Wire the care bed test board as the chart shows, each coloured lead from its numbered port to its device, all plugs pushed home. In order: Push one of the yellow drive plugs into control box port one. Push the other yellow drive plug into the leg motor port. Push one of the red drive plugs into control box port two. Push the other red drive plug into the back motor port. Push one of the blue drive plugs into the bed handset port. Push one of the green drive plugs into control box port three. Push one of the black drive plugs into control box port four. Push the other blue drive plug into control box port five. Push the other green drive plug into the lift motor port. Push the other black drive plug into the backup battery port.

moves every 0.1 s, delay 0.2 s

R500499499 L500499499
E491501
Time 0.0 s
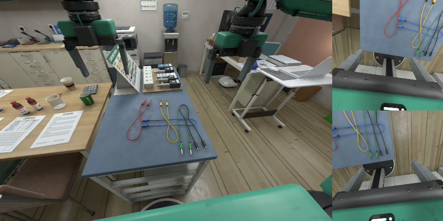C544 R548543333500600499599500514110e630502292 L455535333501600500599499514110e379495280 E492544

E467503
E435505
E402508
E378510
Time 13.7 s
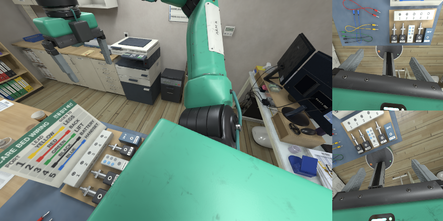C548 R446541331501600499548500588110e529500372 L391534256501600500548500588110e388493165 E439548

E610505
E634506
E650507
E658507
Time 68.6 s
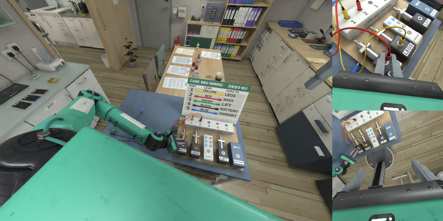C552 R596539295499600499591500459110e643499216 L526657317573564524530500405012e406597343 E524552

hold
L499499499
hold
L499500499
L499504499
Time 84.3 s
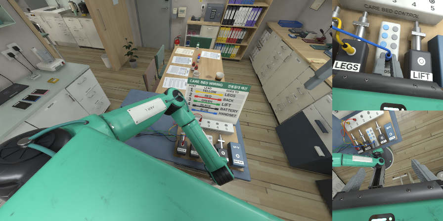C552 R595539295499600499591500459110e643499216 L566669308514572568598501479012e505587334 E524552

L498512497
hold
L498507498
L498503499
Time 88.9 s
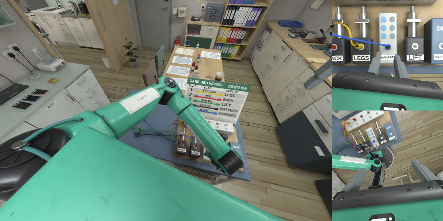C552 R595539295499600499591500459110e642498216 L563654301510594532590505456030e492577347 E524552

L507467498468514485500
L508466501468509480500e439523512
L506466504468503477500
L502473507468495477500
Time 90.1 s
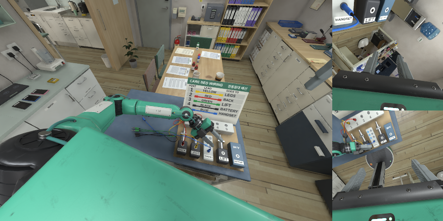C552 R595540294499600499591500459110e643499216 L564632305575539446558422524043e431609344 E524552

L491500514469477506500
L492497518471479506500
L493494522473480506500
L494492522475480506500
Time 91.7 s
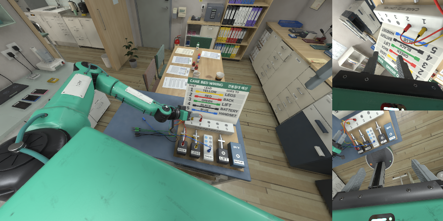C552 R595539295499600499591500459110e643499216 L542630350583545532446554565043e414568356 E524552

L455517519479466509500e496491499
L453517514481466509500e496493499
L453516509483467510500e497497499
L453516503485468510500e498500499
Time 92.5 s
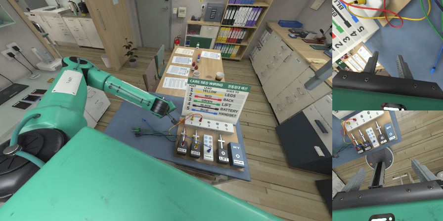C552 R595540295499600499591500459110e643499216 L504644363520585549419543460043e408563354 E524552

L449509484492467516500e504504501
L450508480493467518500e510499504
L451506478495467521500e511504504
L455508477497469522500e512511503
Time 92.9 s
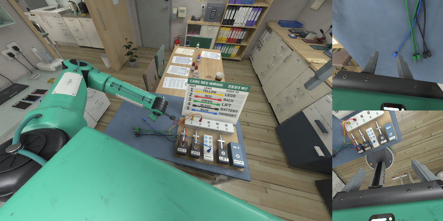C552 R595540295499600499591500459110e643499216 L481649358479591535444518419043e407565354 E524552

L461513477498473521500
L471518480499479518500
L480525485500486513500
L489526491501492508500
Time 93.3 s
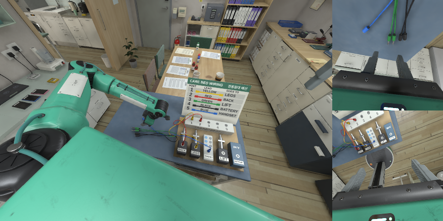C552 R595539295499600499591500459110e643499216 L461653348441580511483502401043e411569355 E524552

L494522495
L498514497
L499506498500500500500
hold
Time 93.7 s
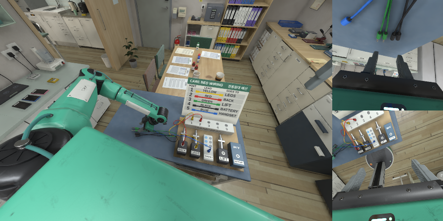C552 R595539295499600499591500459110e643499216 L455664344429571502498501400043e415578354 E524552

hold
hold
L491504502500501500469
L481508504
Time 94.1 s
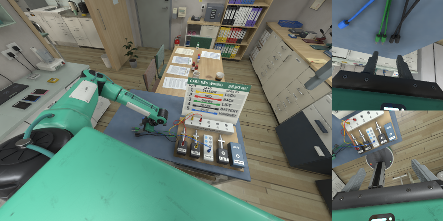C552 R595539295499600499591500459110e643499216 L455665344429570502498500400043e416578354 E524552

L472513506499502500500
L466516508499502499500
L468517508500502499500e482498493
L475516506501502500500e490499496
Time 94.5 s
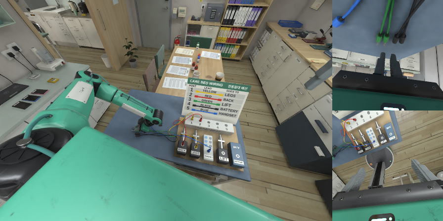C552 R595539294499600499591500459110e643499216 L444671347429571503495499400012e408578351 E524552

L487515503
L496515500
L500512499
L500508499500500500530
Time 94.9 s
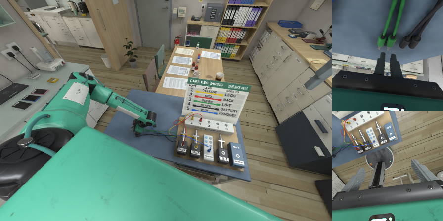C552 R596539295499600499591500459110e643499216 L437677349429571504494500400012e405578350 E524552

L499504499
hold
hold
hold
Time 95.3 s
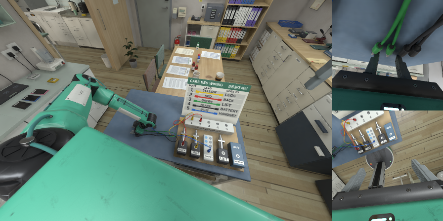C552 R595539295499600499591500459110e643499216 L437681349429570504494500400042e406580350 E524552

hold
L500499499
hold
hold
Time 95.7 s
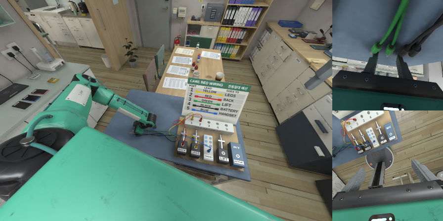C552 R595539295499600499591500459110e643499216 L437681349429570504494500400042e406580350 E524552

L500499500500500499475
L502499500
L506499500
L510499499
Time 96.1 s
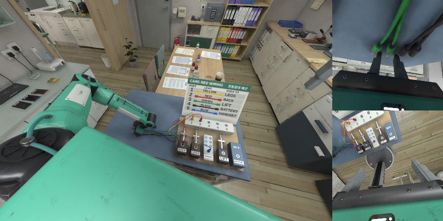C552 R595539295499600499591500459110e643499216 L437680349430571504494500400018e406580350 E524552

L512499498
L513499498
L513500499
L512500499
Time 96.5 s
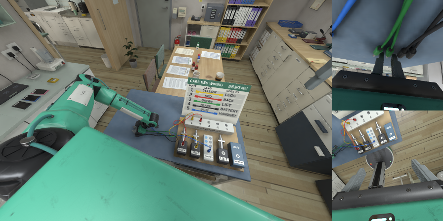C552 R595539295499600499591500459110e643499216 L442680349430571504494500400017e410582351 E524552

L510501498
L506502498
L503501499
hold
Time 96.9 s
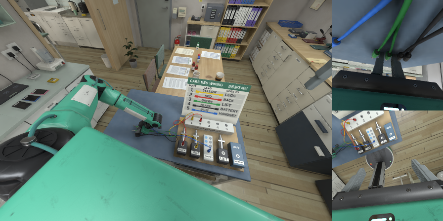C552 R595539295499600499591500459110e643499216 L446681348430571504494500400017e413583352 E524552

hold
L500500500500500500482
hold
L500500499
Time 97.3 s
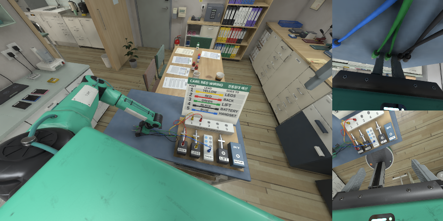C552 R595539295499600499591500459110e643499216 L447681348430571504494500400017e414584352 E524552

hold
hold
hold
L501491499500500499500
L503481499
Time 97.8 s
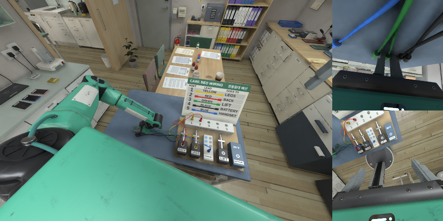C552 R595539295499600499591500459110e643499216 L447681348429571504494500400012e414584352 E524552

L509472500500498497500e494484503
L516467500500495494500e496481504
L526466501500493490500
L535468501500491488500
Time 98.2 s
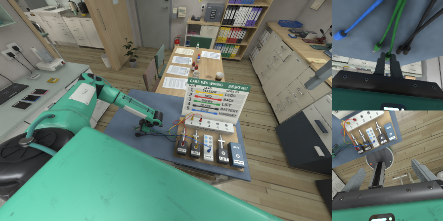C552 R595539295499600499591500459110e643499216 L449674348431573504495500400012e412580352 E524552

L540471502500490486500
L543474502501490485500
L544476501502489485500
L544478501502489485500
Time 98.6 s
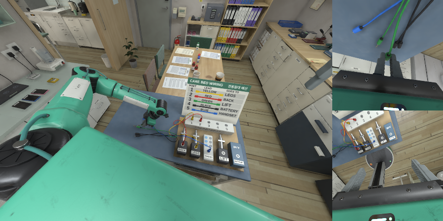C552 R595539295499600499591500459110e643499216 L466659350448585495510500400012e411572354 E524552

L544480502503489484500e508494504
L545481502504489484500
L547481502505489484500
L547482502505489484500
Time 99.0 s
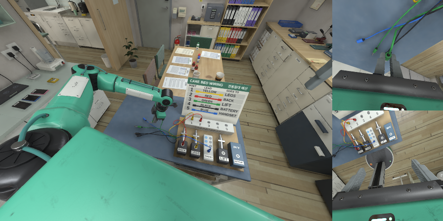C552 R595539294499600499591500459110e643499216 L483650350467594492524500403012e413571355 E524552

L546484502506490485500
L547484502507489485500
L547485502508489485500e517502504
L547487502508489485500e519502504
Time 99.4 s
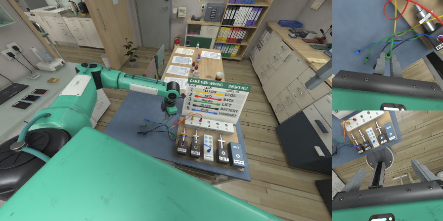C552 R595539294499600499591500459110e643499216 L506642352493600497541500409012e420571357 E524552

L548488502509489485500e522504504
L548490502509489485500e524507503
L547491502510489486500
L547493503511489486500
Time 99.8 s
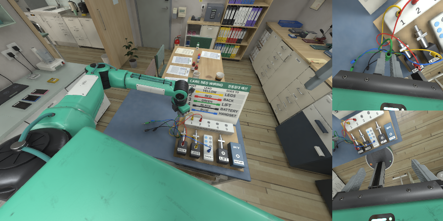C552 R595539294499600499591500459110e643499216 L525637353512599508555500416012e427572358 E524552

L547497503511489487500
L547499502512489487500
L546503502513489488500e539516496
L545507502513489488500e541517493
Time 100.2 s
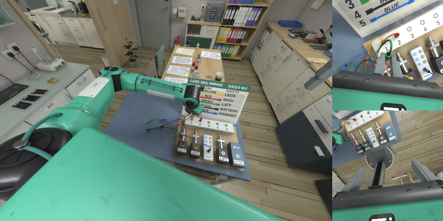C552 R595540294499600499591500459110e643499216 L546635355528592526568500427012e440577359 E524552

L543512503513490489500
L540518502513491491500
L531525502511492493500
L520528501508494495500e524522486
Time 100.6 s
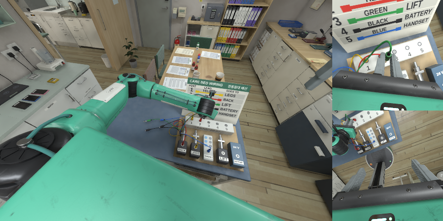C552 R595540294499600499591500459110e643499216 L566638356537580547579499439012e457585356 E524552

L509525500504497497500e513514491
L502518500e505510494
L499509500
L498503499
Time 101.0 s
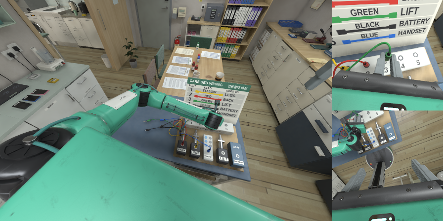C552 R595539294499600499591500459110e642498216 L577650357538571559585500447012e468594350 E524552

hold
hold
hold
hold
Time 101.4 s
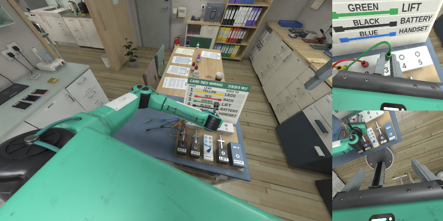C552 R595540294499600499591500459110e643499216 L577652357538571559584500446012e469595349 E524552

L497499500
hold
hold
hold
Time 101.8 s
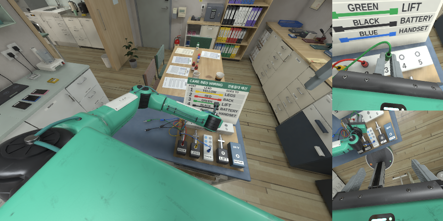C552 R595540294499600499591500459110e642499216 L577652357538571559584500446012e468595349 E524552

L499507502505500497500
L500514503508500495500
L500512501506500497500
L499506500
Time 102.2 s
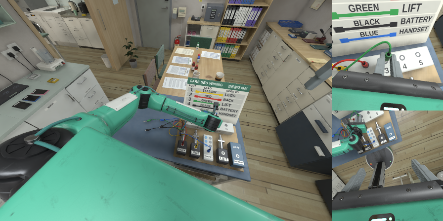C552 R595540294499600499591500459110e643499216 L577653357539569561585500447012e468596349 E524552

L498504500
L498504500
hold
hold
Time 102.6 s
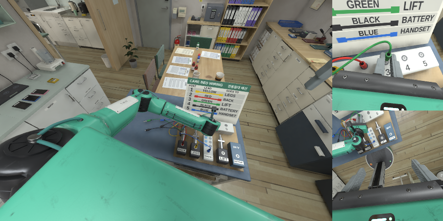C552 R595540294499600499591500459110e643499216 L577658358540565565585501447012e468600347 E524552

hold
hold
hold
L499504499
L498508499e502502498
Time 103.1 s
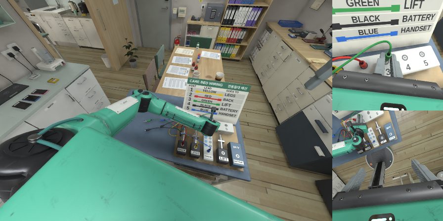C552 R595540294499600499591500459110e643499216 L577658358540565565585500447012e468600347 E524552

L498510498e502503498
L498512498e501505497
L498513498e501506496
L498514498499500500500e502506496
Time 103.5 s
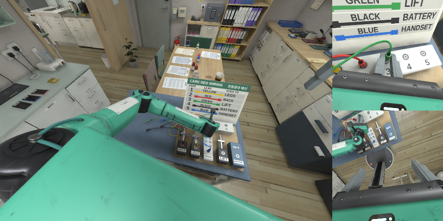C552 R595540295499600499591500459110e643499216 L577660358541564565585500447012e468601347 E524552

L498517498
L498517498
L498512498
L498511498
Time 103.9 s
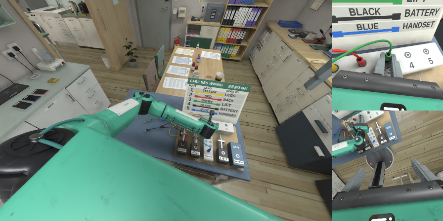C552 R596540295499600499591500459110e643499216 L577664358542563566585500447012e469603345 E524552

L498507499
L499503499
L499502499
hold
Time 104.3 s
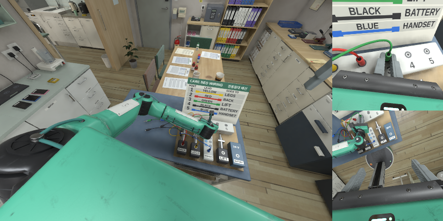C552 R596540295499600499591500459110e643499217 L577664358542562566585500447012e469603346 E524552

hold
hold
L499502499499500501517
L499501499
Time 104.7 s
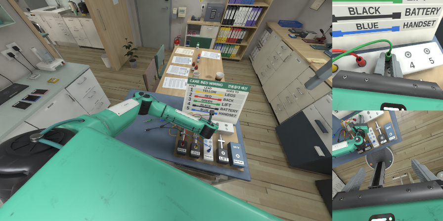C552 R595539295499600499591500459110e643499216 L577664358541563566585500447012e469603345 E524552

L499498500
hold
L498497499
L498496498
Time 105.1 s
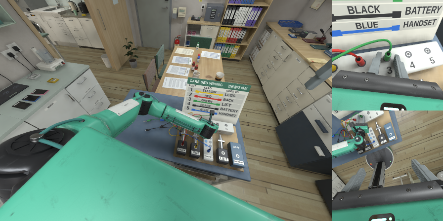C552 R595539295499600499591500459110e642499216 L577665358541564565585501447029e468603345 E524552

L496492496501500499500
L493485493e496494505
L489476488499501500500e493488509
L485469485496502502500e490484511
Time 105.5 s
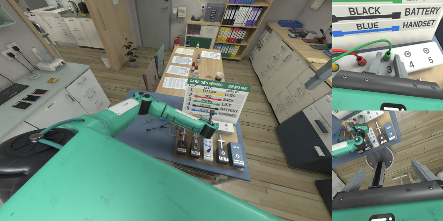C552 R595539294499600499591500459110e642499216 L576662356541564565585500447029e467602346 E524552

L480465486492503506500e486479514
L476464489488505509500e482473516
L474470494485506511500e480471516
L472477498484507513514
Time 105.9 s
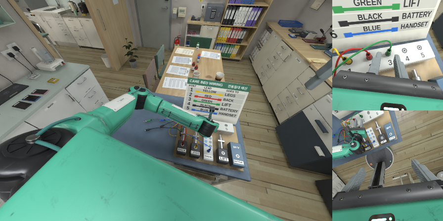C552 R595539294499600499591500459110e642499216 L570651351540569560583500444029e463596350 E524552

L470484501483509514500
L468488503483510514500
L466492504484510514500
L465495505485510515500
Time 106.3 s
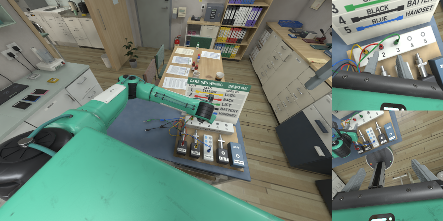C552 R595539294499600499591500459110e643499216 L559640350531587538576501435043e453584357 E524552

L464499506486511516500
L463501507486511516500e489487503
L463503507487511516500e492487503
L463503508488511517500e495491502
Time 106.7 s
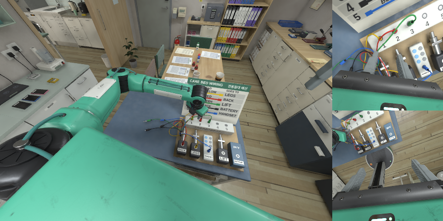C552 R595539294499600499591500459110e643499216 L542638353512599511563501422043e443576359 E524552

L462505508489511517500
L462506508490511517528
L462508508491511518500
L463509508492511518500
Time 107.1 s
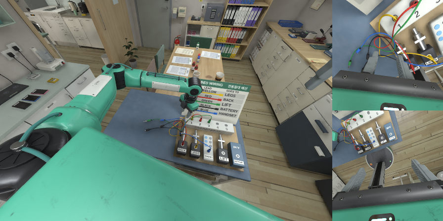C552 R595539294499600499591500459110e643499216 L526640356488599493549500413043e441573360 E524552

L463512509493511519500
L463514509494511519500e509500500
L464518508495511518500e512494501
L466522508496510517500e515495501
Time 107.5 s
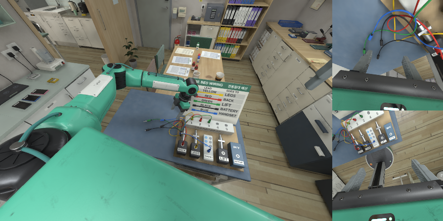C552 R595539294499600499591500459110e643499216 L510646360460590486533500406071e443573360 E524552

L474527506497508513500e516505499
L483530504498505508500
L491526502499503504500
L496518500
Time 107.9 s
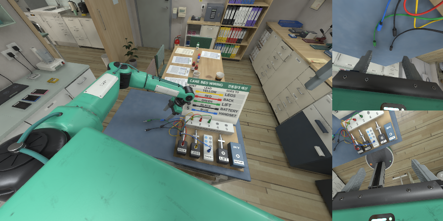C552 R595539294499600499591500459110e643499216 L498656364439578488520500402071e448574359 E524552

L499508499
L499502499501500500500
hold
hold
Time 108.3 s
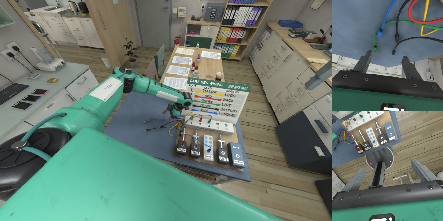C552 R595539294499600499591500459110e643499215 L496663364437577488519500402071e450577359 E524552

hold
hold
hold
L500500499
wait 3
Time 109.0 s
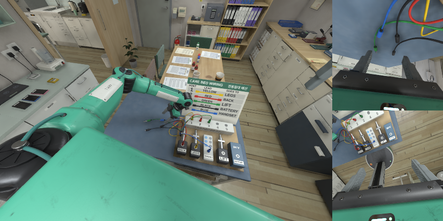C552 R595539294499600499591500459110e643499216 L496663364437577489519501402071e450577359 E524552

L497502497499497501460
L495506494499493502460
L493510491499489503460
L492513488499486504500
